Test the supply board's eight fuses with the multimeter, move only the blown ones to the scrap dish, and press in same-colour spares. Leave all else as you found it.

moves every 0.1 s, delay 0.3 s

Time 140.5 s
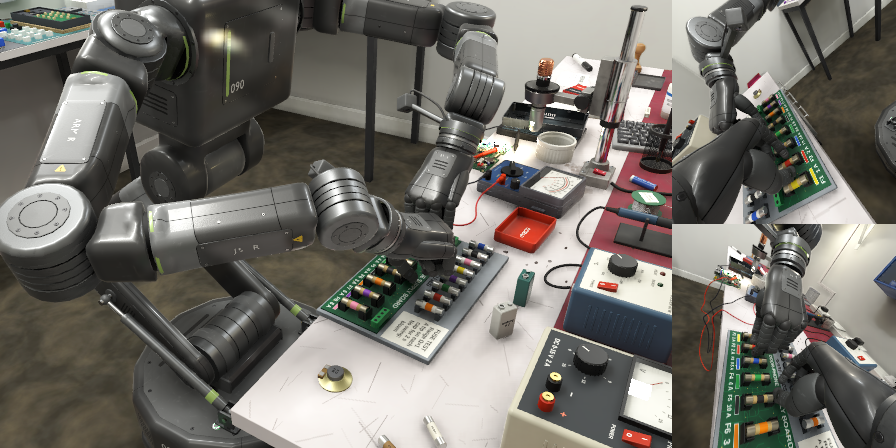C532 R528623417512596524589479541000t516537623i516559625m506544574r490540566l479539560e426584378 L532623438499600500557500582005t515467624i515438626m507456574r490459566l479461560e560569533

Rt498494502 Li501506500
Rt497493502 Lt499496500i500505500
Rt497492502 Lt500497499i501506498
Rt497491502 Lt501488496i502515494m500500497r500500497l500500498
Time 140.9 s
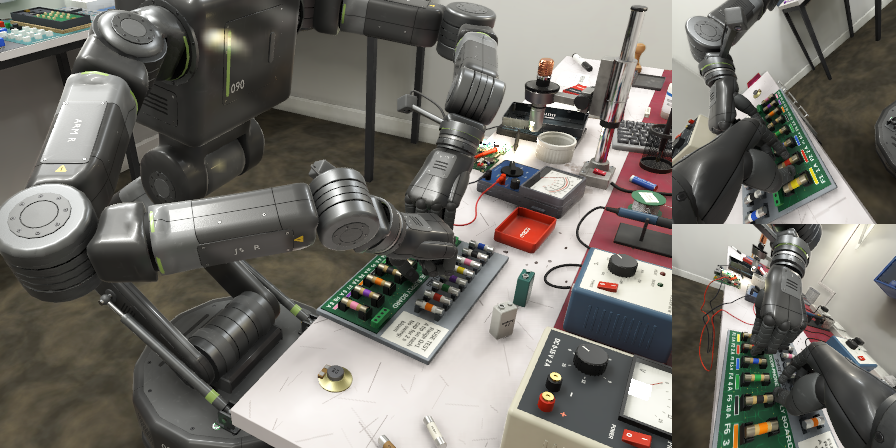C532 R528623417512596524589479541000t516538623i516559625m506544574r490540566l479539560e427584378 L532623438499600500557500582001t515465624i516442626m507456574r490459566l479461560e560570533

Lt502479491i504523489
Rt497490502 Lt503478490i505524488m500500497r500500497l501500497
Rt496490502 Lt502477491i504525489m500500497r500500497
Rt496490502 Lt502478491m500500497r500500497l501500498
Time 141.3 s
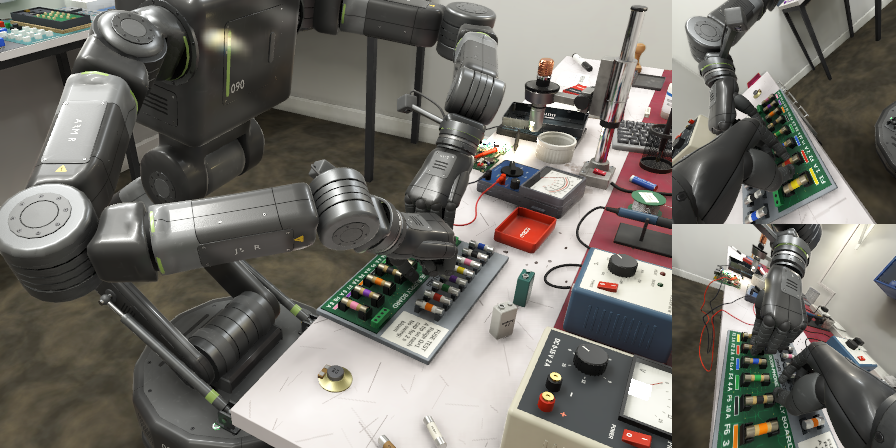C532 R528623417512596524589479541000t516537624i516559625m506544574r490540566l479539560e427584378 L532623438499600500557500582000t515464624i516444626m507456573r490459565l479461559e560569533

Rt496489502 Lm500500497r500500497l500500498
L500499501i504525488m500500497r500500497l500500498
hold
Rt496488502 Lm500500497r500499497l500499498
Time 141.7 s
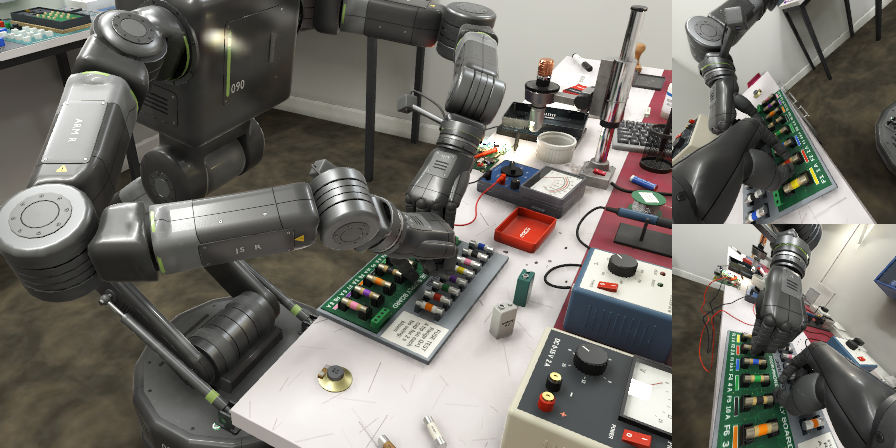C532 R529623417512596524589479541000t516536624i516559625m506544574r490540566l479539560e427584378 L532623438500600500556500583000t516463624i517444626m507456569r490460561l479461556e560569533

hold
Rt496488503 Lm500500497l500499498
Rt495487503 L501497501m500499498r499499498
L501495501
L501491501m500499499r499499499l500499499
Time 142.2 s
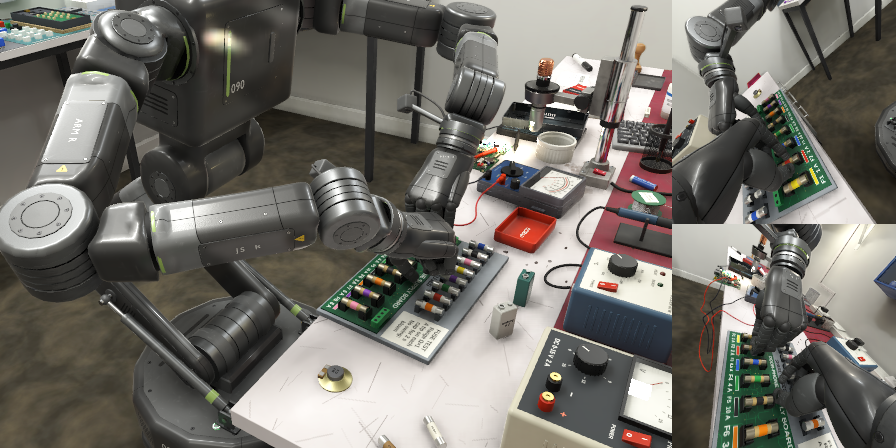C532 R529623417512596524589479541001t516536624i516559625m506544574r490540566l479539560e427584378 L532623438499600500557500582000t515463624i516444626m507456565r491459558l479460553e560569533

Rt495486502 L500486501
L500482501
L500484501t501488495i503517492r500499500
Rt495486502 L500492501t502487495i503517492m500501501
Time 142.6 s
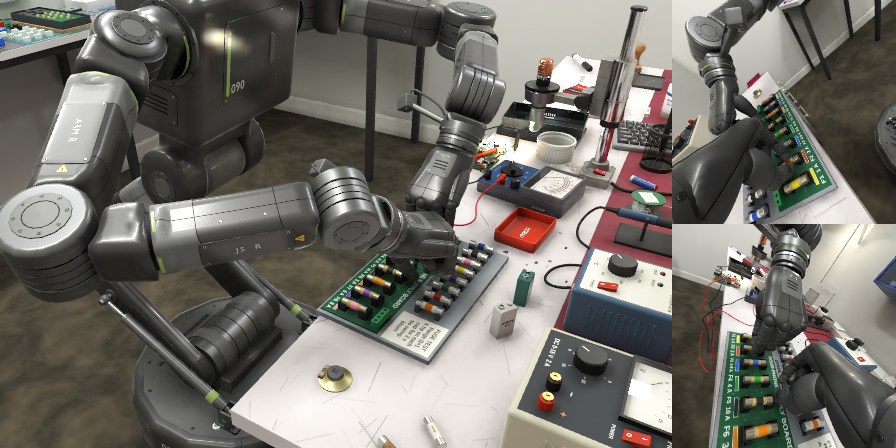C532 R529623417512596524589478541001t515536624i516559625m506544574r490540566l479539560e427584378 L532622438499600500557500582000t515462624i516444626m507455563r490458556l478459552e560569533

Lt500504502i499499501m499502511r500502510l501503508
Rt496486502 Lt500501503i498501501
Rt496485502 L500499500t499500502
Lt500497501
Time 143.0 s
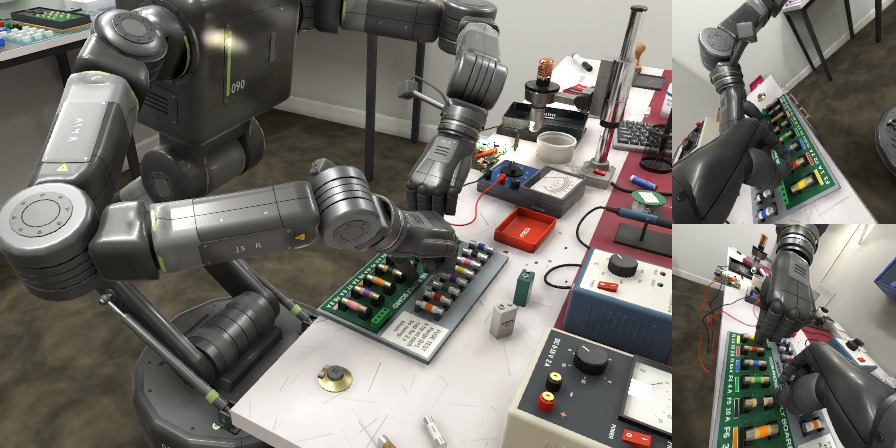C532 R529623418512596524589478541001t515535625i516559625m506544574r490540566l479539560e427584378 L532617439500600500556500583000t516457622i519449625m507455563r490457556l478458551e561567533

Lt501490496i502512496m501500500r500500499
Lt501493497i501509497m501500497r500500497l501500497
Lt500496498i500505498
Li500504499m500500497r500500497
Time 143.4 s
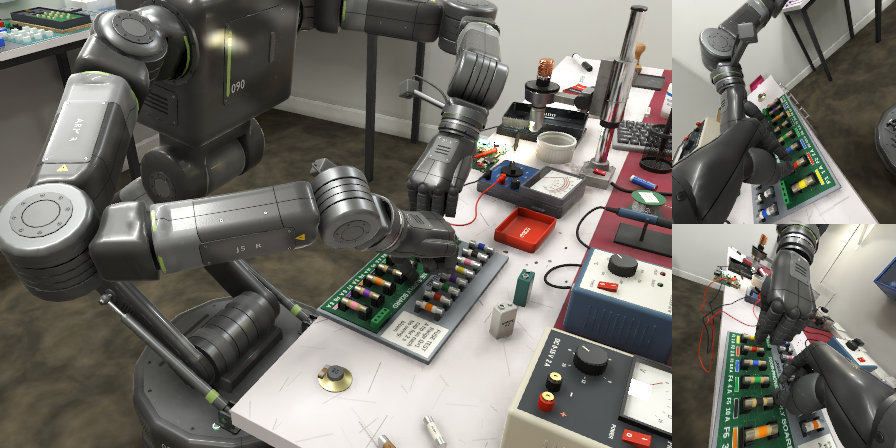C532 R529623418512596524589478541001t515535625i516559625m506544574r490540566l479539560e427584378 L532617438499600500556500583000t515459625i517447626m506457574r490460566l479461559e561567533

R500499500500500500500t496484501 Lt500497499i501500500m500500499r500500499l500499500
Lm500500501r500500501l500499501
Rt496486501 Lt501494498i501504498m500500501r500500501
Rt498493501 Lt501494498m500500499r500499499l500500499
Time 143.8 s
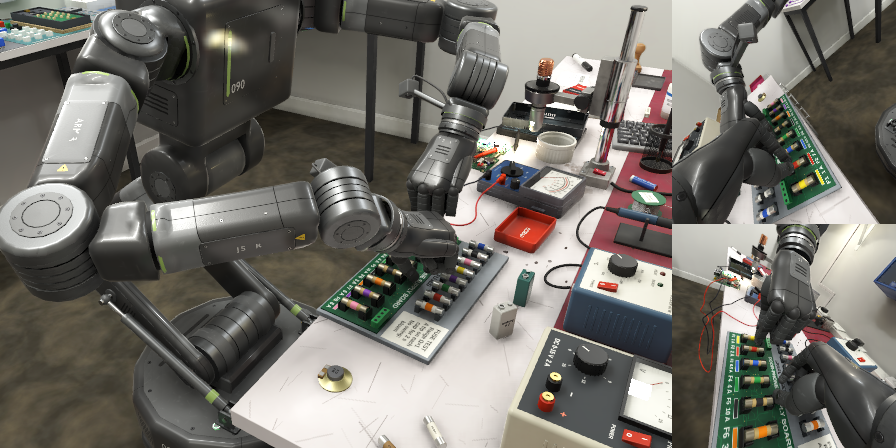C532 R529623418512596524589478541001t515535625i516559625m506544574r490540566l479539560e427584378 L532617438499600500557500583000t515461625i517450625m507457571r490460563l479461556e561567533

Rt498495501 Lm500500498r500499498l500500498
R498502501t499497501 Li500504499
Rt500498500 L500500501t500500499i499500500m500500501r500500501l500500501
Rt500499500 L500501501t500507500i499494500m500500503r500501503
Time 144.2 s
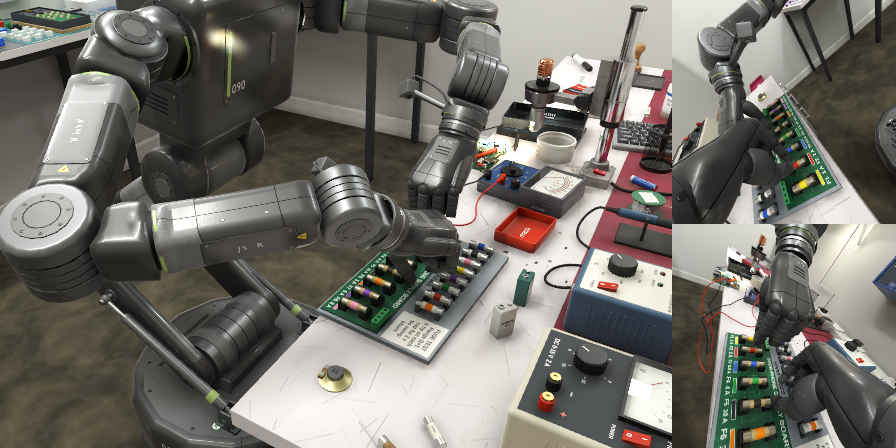C532 R529622417512596524589478541010t512526625i516559625m506544574r490540566l479539560e427584378 L532617438499600500557500582000t515459624i517448625m507457570r490459562l479461556e561567533

Rt501501500 L500502501t500510500i499490500m500500505l501501503
Rt501502500 L499503501r500500502
Rt502503500 L499503500r500500502l500500502
Rt502503500 L499503500500501499500
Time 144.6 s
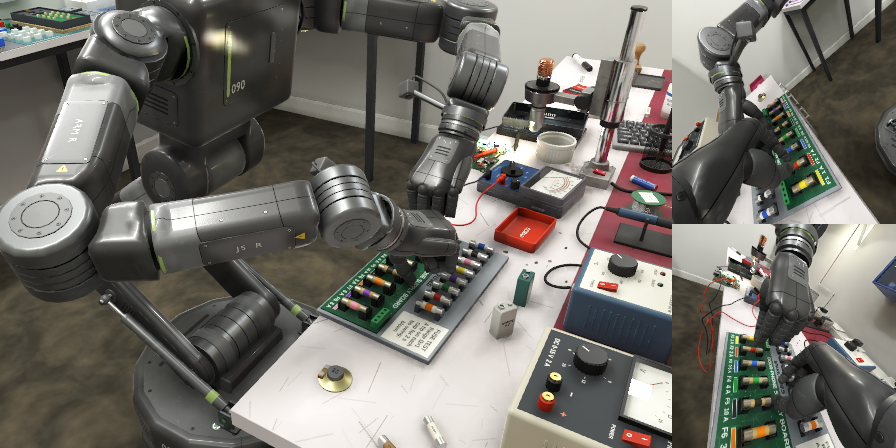C532 R529622417512596524589478541009t513527625i516559625m506544574r490540566l479539560e427584378 L532617438499600500557500582000t515462624i516445625m507457572r490460564l478461557e561567533

Rt502504500 L500502501
L500502501
R499502502t502503500 L500502501t500499501
R498503502500499501500t501502500 L499504501
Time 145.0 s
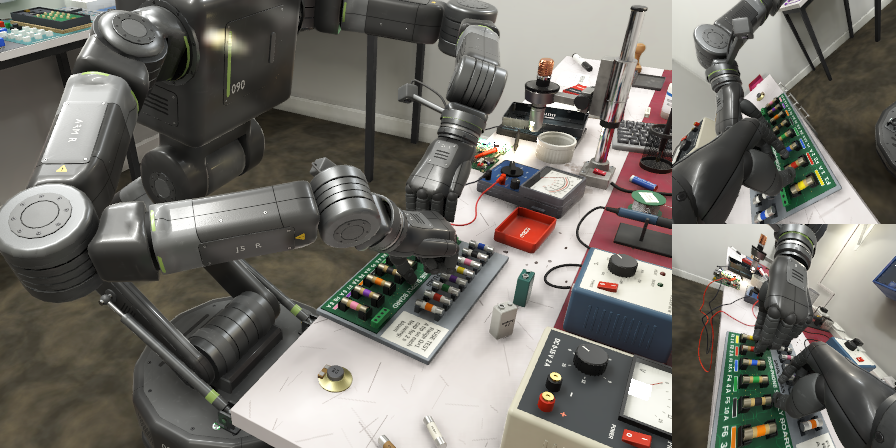C532 R529623417512596524589479541005t514531625i516559625m506544574r490540566l479539560e427584378 L532619438500600500557500582006t515469624i516438626m507457575r490460566l478461559e561567533

R497505502 L499506502t500499500
R497507503 L500508502
R498508503 L500507501
R499509503t501497500 L501505500
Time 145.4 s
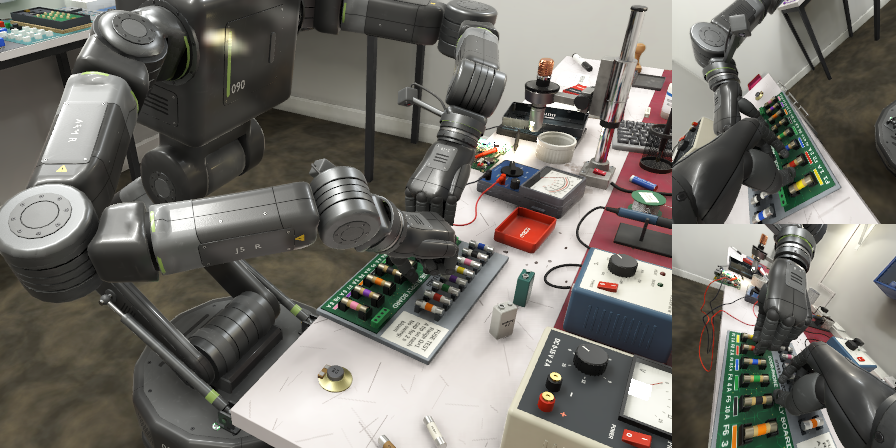C532 R529623417512596524589479541001t515535624i516559625m506544574r490540566l479539560e427584378 L532620438500600500557500582006t515468625i516437626m507457575r490460566l478461559e560568532

L500502500
R499508503t501494501
Rt501493502 Li500501500
Rt500492503 Lt500496500i500505500
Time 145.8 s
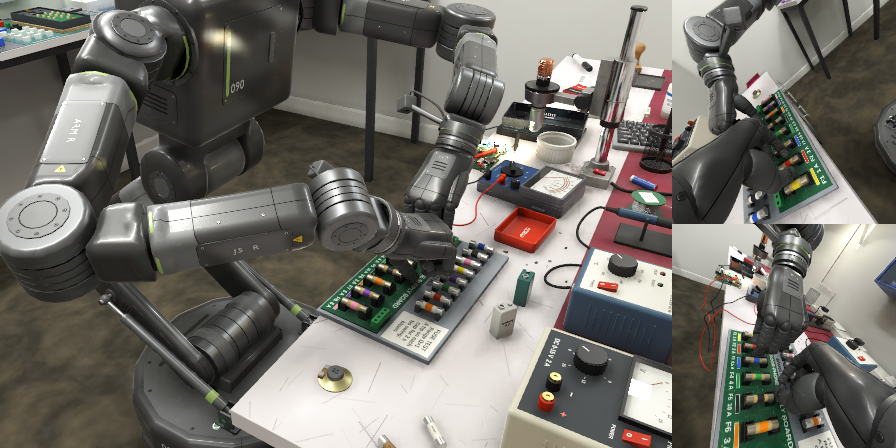C532 R528624417512596524589479541000t515539623i516559625m506544574r490540566l479539560e426584378 L532623438500600500557500582005t515468624i516437626m507457575r490460566l478461559e560570532

Rt500491503
Rt500490503 Lt500496500i500505500
Rt500489503 Lt500501500i501506500
Rt500489503 Li501506500
Rt500488503 Lt501492498i501508497m500500499
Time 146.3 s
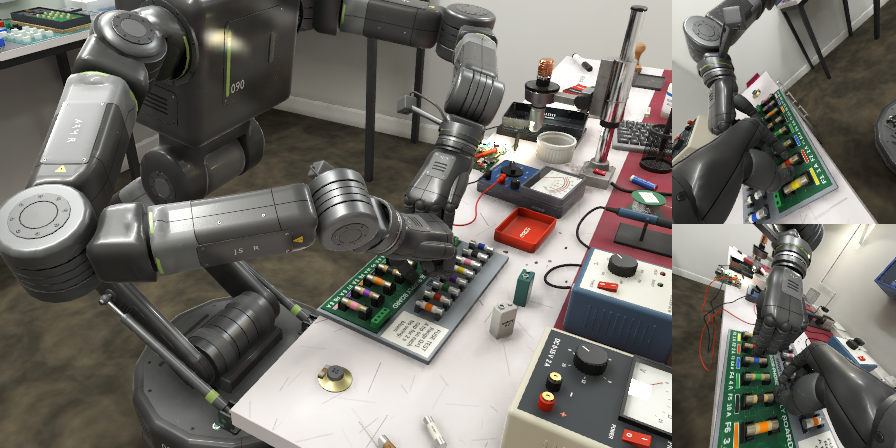C532 R528623417512596524589479541000t515538623i516559625m506544574r490540566l479539560e426584378 L532623438500600500557500582002t515466624i516442626m507457575r490460566l478461559e560570532

Rt500487503 Lt502481493i503516492m500500497r500500497l501500498
Lt503472488i505524487
Rt500486503 Lt503472488i505525487m500500497r500500497l501499497
Lt503474489m500500497r500500497
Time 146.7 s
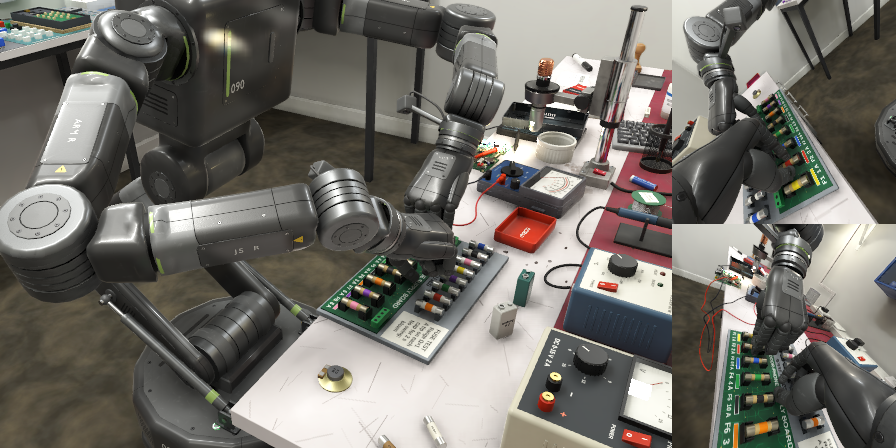C532 R528623417512596524588479541000t516538623i516559625m506544574r490540566l479539560e427584378 L532623438500600500557500582000t515466624i516445626m507457574r490460566l478461559e560570532

Rt500485503 Lm500500497l501500498
Lm500500497r500500497l500500498
Rt499484503 Lm500500497l500500498
Lm500500497r500499497l500500498
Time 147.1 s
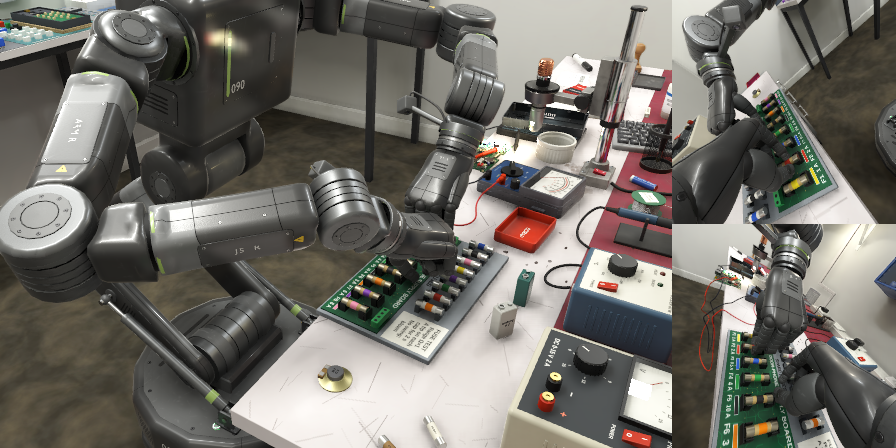C532 R529623417512596524588479541000t516537623i516559625m506544574r490540566l479539560e427584378 L532623438500600500557500582000t515464624i516445625m507456570r490460562l479460556e560570532

Rt499484503
Rt499483503 L500498501m500500497r500499498l500499498
L500496501
L500494501
Rt500482504 L500491501m500499498r500499499l500499499
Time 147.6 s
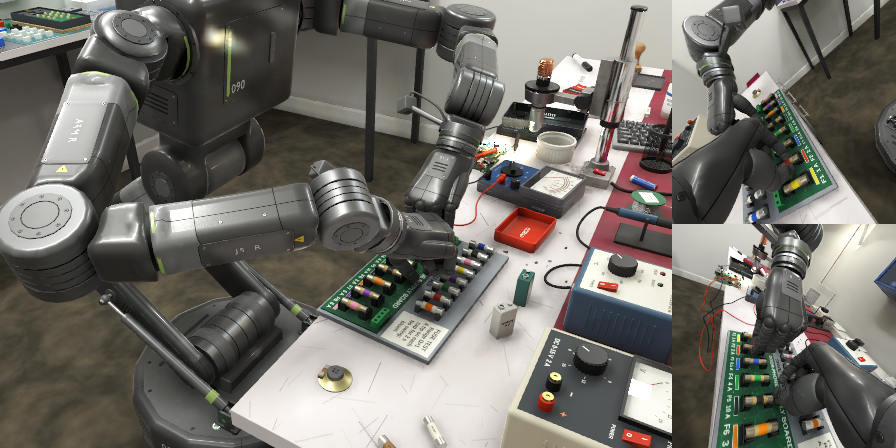C532 R529623417512596524588478541000t515537623i516559625m506544574r490540566l479539560e427584378 L532623438500600500557500582000t515464624i516445625m507456566r490459558l479460553e560570532

Rt499482504 L500487501
L500486501
L500491501r499499499
Rt500481503 L500493500
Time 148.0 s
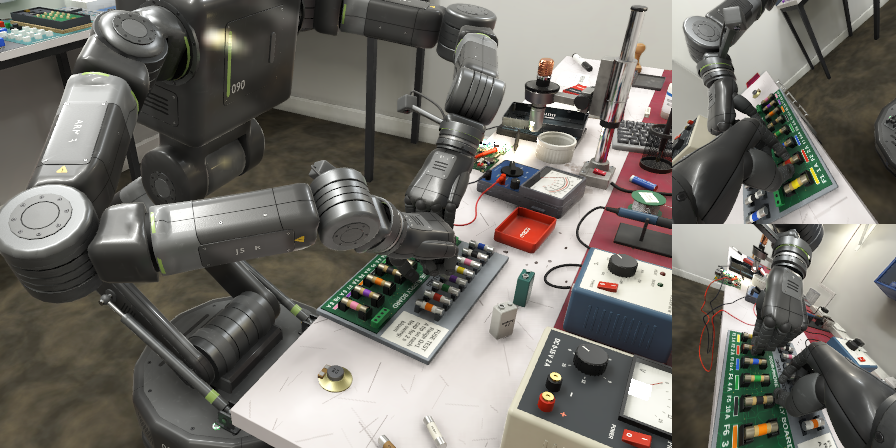C532 R529623417512596524588478541000t515536623i516559625m506544574r490540566l479539560e427584378 L532622438500600500557500582000t515463624i516445625m507456564r490459557l478459552e560570533

L499495500
L499497501
hold
Rt500480502
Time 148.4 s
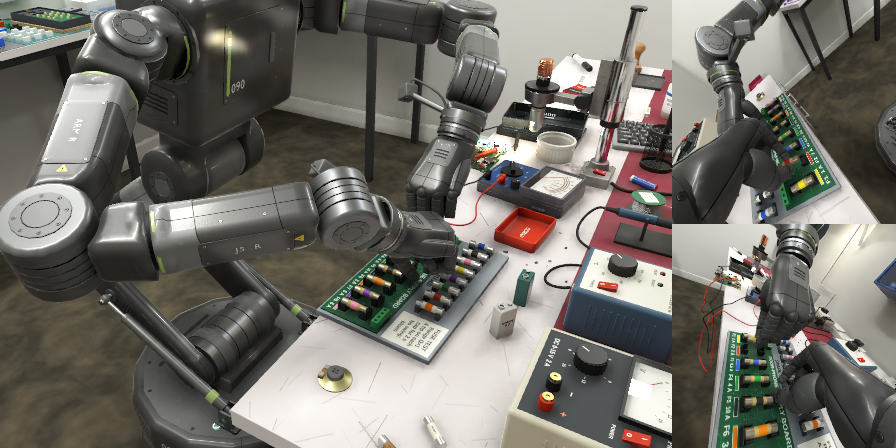C532 R529623417513596524588478541000t515536625i516559625m506544574r490540566l479539560e427584378 L532618438500600500557500582000t514463624i516445625m507455563r490457556l478458551e560568533

L500499500
Lt505476490i505525488
R497503501500499502500 L501494501500498500500t504481493i503519492
R497495501 L504486502500496500500t504485495i503515494
R499487498498495501500 L510480504500491500500t503488496i501513495e503485509
